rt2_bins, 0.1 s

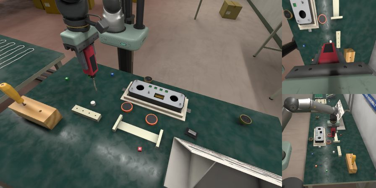R 576 190 258, 0 0 -100, 100 0 0, 42. Base. Camera 888 486 550, -63 -18 -76, -34 94 6

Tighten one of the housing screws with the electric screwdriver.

0 116 141 128 128 128 128 181 128 128 128
